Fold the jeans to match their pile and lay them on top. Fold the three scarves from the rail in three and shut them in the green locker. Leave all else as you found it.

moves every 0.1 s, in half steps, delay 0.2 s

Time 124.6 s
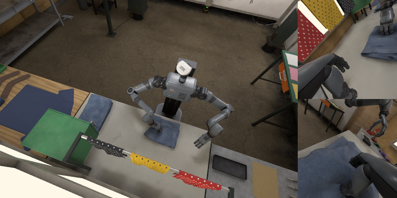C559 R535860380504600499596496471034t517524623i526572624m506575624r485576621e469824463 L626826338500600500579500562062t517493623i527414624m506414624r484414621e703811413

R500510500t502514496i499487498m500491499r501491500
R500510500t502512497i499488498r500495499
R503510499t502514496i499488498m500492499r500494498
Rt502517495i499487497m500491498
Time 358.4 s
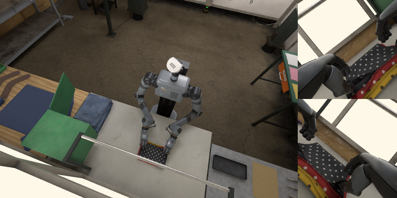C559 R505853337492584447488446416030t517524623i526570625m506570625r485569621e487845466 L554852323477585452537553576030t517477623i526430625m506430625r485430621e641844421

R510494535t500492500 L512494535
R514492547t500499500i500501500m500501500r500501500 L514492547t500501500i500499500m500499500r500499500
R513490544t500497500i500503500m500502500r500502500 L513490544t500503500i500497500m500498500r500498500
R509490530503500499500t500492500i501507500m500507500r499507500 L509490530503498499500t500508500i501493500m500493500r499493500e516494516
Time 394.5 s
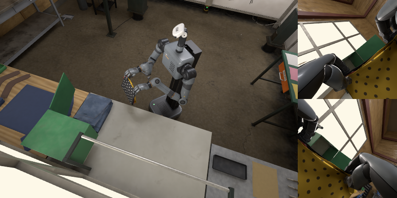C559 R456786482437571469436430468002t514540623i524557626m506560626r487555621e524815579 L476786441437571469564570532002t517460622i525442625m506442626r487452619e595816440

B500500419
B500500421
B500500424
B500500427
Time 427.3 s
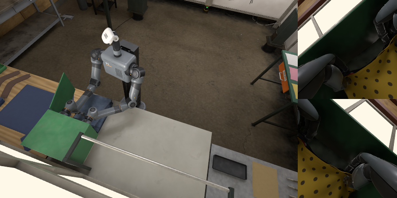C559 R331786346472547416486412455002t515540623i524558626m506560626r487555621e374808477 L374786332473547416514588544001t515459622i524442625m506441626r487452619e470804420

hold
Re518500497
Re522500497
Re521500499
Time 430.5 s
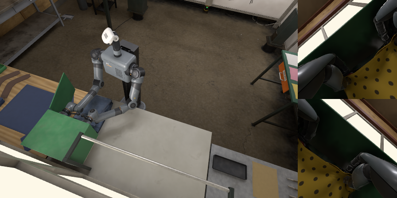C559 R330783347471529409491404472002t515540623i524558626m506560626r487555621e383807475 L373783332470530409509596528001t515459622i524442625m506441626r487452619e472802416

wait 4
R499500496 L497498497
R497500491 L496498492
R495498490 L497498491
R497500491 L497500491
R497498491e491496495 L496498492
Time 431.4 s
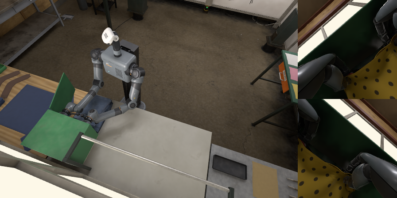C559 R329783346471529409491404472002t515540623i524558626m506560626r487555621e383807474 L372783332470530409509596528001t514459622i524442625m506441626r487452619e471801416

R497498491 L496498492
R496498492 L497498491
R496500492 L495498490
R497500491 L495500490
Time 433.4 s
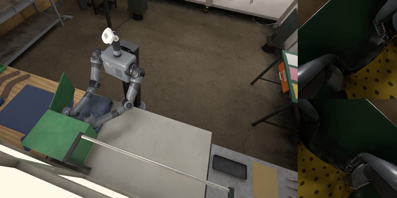C559 R325783334470529409491404472002t515540623i524558626m506560626r487555621e377798464 L368783320470530409509596528001t514459622i524442625m506441626r487452619e464794410

R503502509502500501500 L505498510502500501500
R506500513503500499500 L506500513503500499500
R506498513503500499500 L504502512503500499500
R504500512 L505502510503500499500
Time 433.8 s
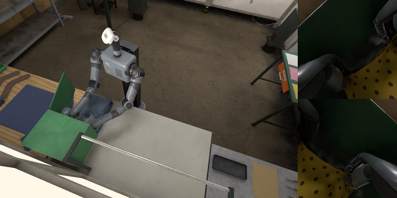C559 R324783334470530409491405471002t515540623i524558626m506560626r487555621e377798464 L368783320470530409509595529001t514459622i524442625m506441626r487452619e464794410

R503502509503500499500 L503502509503500499500
R501504509503500499500 L503502509503500499500
R501506509504500499500 L503506509504500499500
R503506509 L504506508
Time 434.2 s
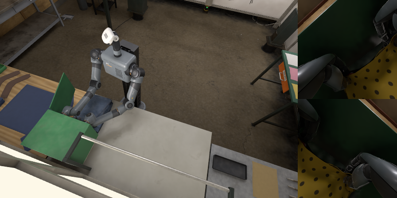C559 R326783336471532410490405469002t515540623i524558626m506560626r487555621e379800466 L369783323471533410510595531001t514459622i524442625m506441626r487452619e466796412

R504506508503500499500 L502506507503500499500
R503508505504500499500 L503508505505500497500
R501508503504500499500 L501510503505500497500
R502510501505500497500 L501510503504500499500
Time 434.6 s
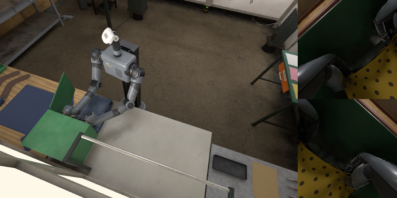C559 R326785338471535411489406467002t515540623i524558626m506560626r487555621e380802468 L369785324471535411511594533001t514459622i524442625m506441626r487452619e466798413

R502510501507500498500 L501510503506500500500
R502508501507500498500 L500508500507500498500
R503508499505500497500 L500508500505500497500
R501508498505500497500 L501510498505500497500
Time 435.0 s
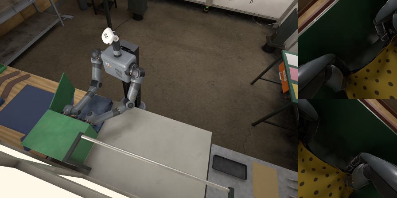C559 R326788338471539413488408463002t515540623i524558626m506560626r487555621e380802468 L370788325471540413512592538001t514459622i524442625m506441626r487452619e466799415

R501510498506500500500 L501510498505500497500
R501510498506498500500 L501510498505500497500
R501510498505498497500 L501510498507500498500e503498497
R500508500505500497500 L500508500507500498500e504496495
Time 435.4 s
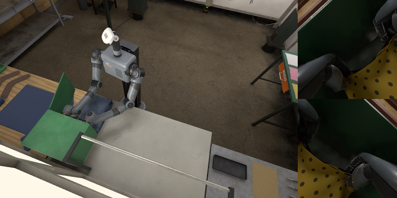C559 R327790338472544415487410458002t515540623i524558626m506560626r487555621e381802468 L369790324472544414514590541001t514459622i524442625m506441626r487452619e466799415

R500508500505500497500 L502508501505500497500e503498497
R503510499505500497500 L503508499504500499500e501500498
R503510499506500500500 L501510498504500499500e501500498
R500510500506500500500 L500510500505500497500e501498498
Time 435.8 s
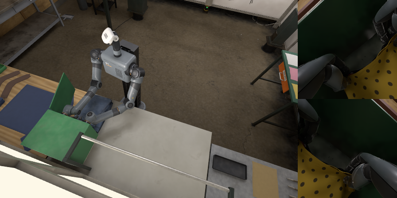C559 R327792338473548416485412455002t515540623i524558626m506560626r487555621e380802468 L370792324473548417515588546001t514459622i524442625m506441626r487452619e466799415

R500510500505500497500 L502510501505500497500
R500510500 L501508503504500499500
R502510501504500499500 L501510503504500499500
R501510503504500499500 L500510500504500499500
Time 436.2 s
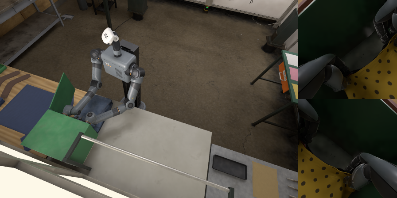C559 R327795338474552418484414451002t515540623i524558626m506560626r487555621e380802467 L370795324473551418516586549001t514459622i524442625m506441626r487452619e467799414

R501510503504500499500 L500510500505500497500
R502510501504500499500 L501510503505500497500
R502510501504500499500e495502503 L501510503504500499500
R502508501505500497500e492502504 L502508501504500499500
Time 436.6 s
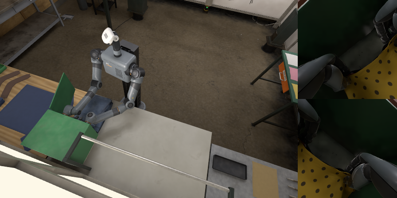C559 R327797338474554420483416448002t515540623i524558626m506560626r487554621e381802468 L370797324474555420517584552001t514459622i524442625m506441626r487452619e466799415

R499510502e495502503 L502510501e504498495
R499508502503500499500e497500503 L502508501503500499500e507494492
R501508503504500499500e495502503 L502508501503500497500e505494491
L501504503503500499500e504496495
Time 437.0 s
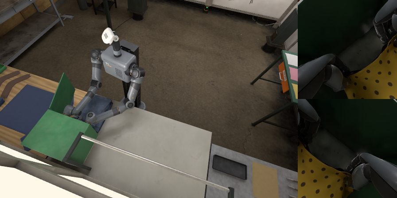C559 R327799338475557422482418446002t515540623i524558626m506560626r487554621e380802468 L370800324474557422518582554001t514459622i524442625m506441626r487452619e466800415

hold
R500500500
R500500500
hold
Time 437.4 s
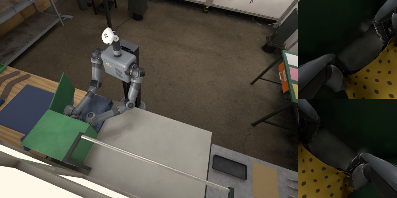C559 R327801338475559423482419444002t515540623i524558626m506560626r487554621e379802468 L370801324475559423518581556001t514459622i524442625m506441626r487452619e467799414

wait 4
R500496500 L500496500
R500492500497500501500 L499492497497500501500
R498490499495500503500 L499490497495500503500
R498490499496500501500 L500490500
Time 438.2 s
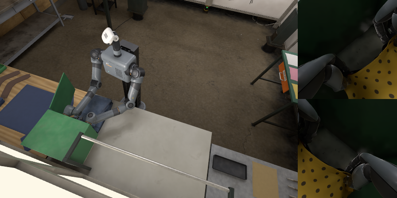C559 R327801338475559423482419444002t515540623i524558626m506560626r487554621e379802468 L370801324475559423518581556001t514459622i524442625m506441626r487452619e467799414

R499488497496500501500 L500488500496500501500
R498488499495500503500 L499488497496500501500
R500490500496500501500 L499490497496500501500
R498490499496500501500 L498490499495500503500
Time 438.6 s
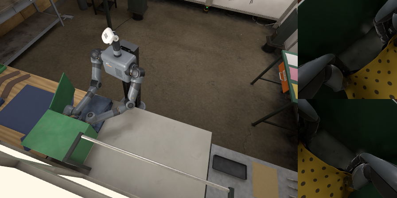C559 R327798338475556421483417447002t515540623i524558626m506560626r487554621e379802468 L370799324474556422517583554001t514459622i524442625m506441626r487452619e467798414

R499488497495500503500 L498490499
R499488497495500503500 L499488497497500501500
R499488497496500501500 L499488497496500501500
R498490499496500501500 L499490497496498501500
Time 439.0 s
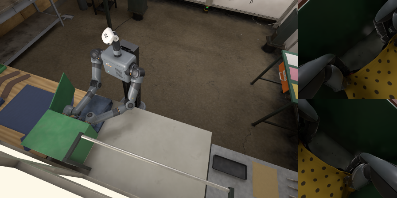C559 R327796337474553419484415450002t515540623i524558626m506560626r487554621e379801467 L370796323474553419516585550001t514459622i524442625m506441626r487452619e467797413

R500490500496500501500 L499490497496498501500
R499490497496500501500 L498488499495500503500
R499488497495500503500 L499488497495500503500
R499488497495500503500 L499490497495500503500
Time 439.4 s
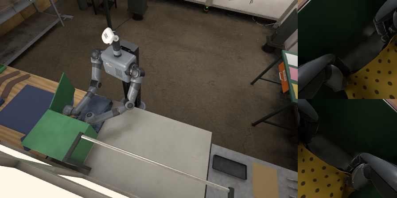C559 R326794337473550417484413453002t515540623i524558626m506560626r487554621e380801467 L369794323474550418515586548001t514459622i524442625m506441626r487452619e466796412

R499490497495500503500 L498490499495500503500
R499490497495500503500 L499490497494500500500
R498490499493500502500 L499490497494500500500
R499490497493500502500 L499490497495500503500
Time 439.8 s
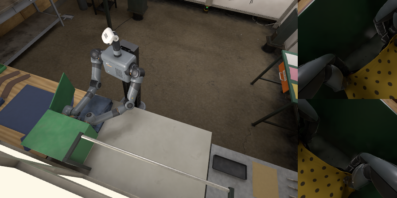C559 R326791336473546416486411456002t515540623i524558626m506560626r487554621e379800466 L369791322473547416514589544001t514459622i524442625m506441626r487452619e466795411

R499490497495500503500 L499490497495500503500
R499488497495500503500 L499490497493500502500
R499488497493500502500 L499490497493500502500
R499490497494500500500 L499490497495500503500
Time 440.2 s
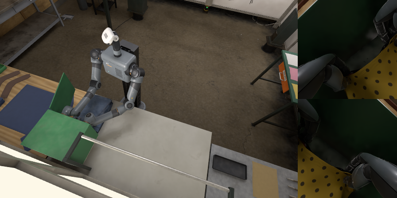C559 R325789335472542414487409460002t515540623i524558626m506560626r487554621e379799465 L368789321472543414513590541001t514459622i524442625m506441626r487452619e466794410

R497490497495500503500 L499490497495500503500
R499490497495500503500 L499488497493500502500
R499490497493500502500 L497488495493500502500
R499490497493500502500 L497490495493500502500
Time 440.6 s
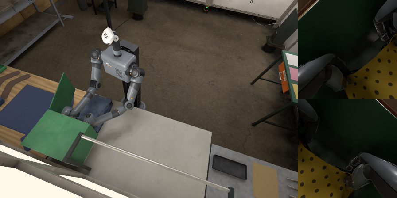C559 R325786334471538412488407464002t515540623i524558626m506560626r487554621e379798464 L368787321472538412511592537001t514459622i524442625m506441626r487452619e465793409

R497490497493500502500 L499492497
R497490495493500502500 L499492497495500503500
R499490496493500502500e491498497 L499490496493500502500
R499492497493500502500 L499490496493500502500
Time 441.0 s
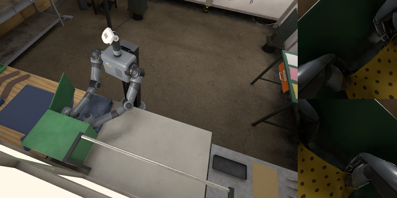C559 R324784334471533410490406468002t515540623i524558626m506560626r487554621e379797463 L367785320471534410510594532001t514459622i524442625m506441626r487452619e465791408

R498494499495500503500 L499494497495500503500
R498494499 L498496499
R500498500
hold
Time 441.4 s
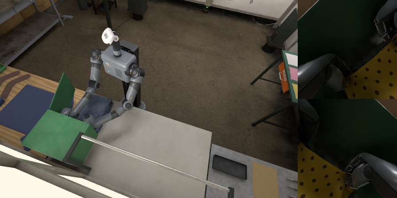C559 R324783333470529409491404473002t515540623i524558626m506560626r487554621e377797462 L367783318471529409508596528001t514459622i524442625m506441626r487452619e464790407

hold
hold
hold
hold
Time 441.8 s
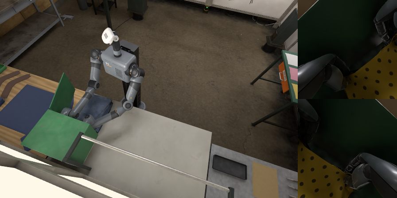C559 R324782333470529409491404473002t515540623i524558626m506560626r487554621e377796462 L367782318471529409508596528001t514459622i524442625m506441626r487452619e464790407

hold
hold
hold
hold
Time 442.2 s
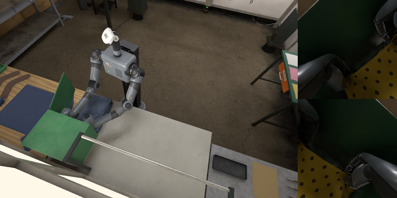C559 R324782333470529409491404473002t515540623i524558626m506560626r487554621e377796462 L367782318471529409508596528001t514459622i524442625m506441626r487452619e464790407

R503500505 L503500505
R503502509503500499500 L505502510503502499500
R506504515505500497500 L508504515505502497500
R508506520506500500500 L508506520505500497500
R510508520506500500500 L508508521505500497500
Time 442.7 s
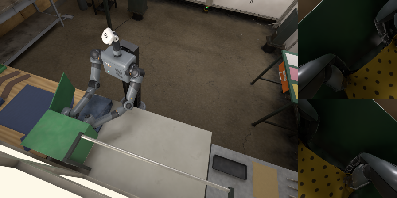C559 R324783334471530409490405471002t515540623i524558626m506560626r487554621e378797463 L368783320470531410509595529001t514459622i524442625m506441626r487452619e465791407

R508510520507500498500 L508510520508500496500
R506510519508500496500 L509510518508500496500
R505512516508500496500 L507512517507500498500
R506514515507500498500 L508514515507500498500
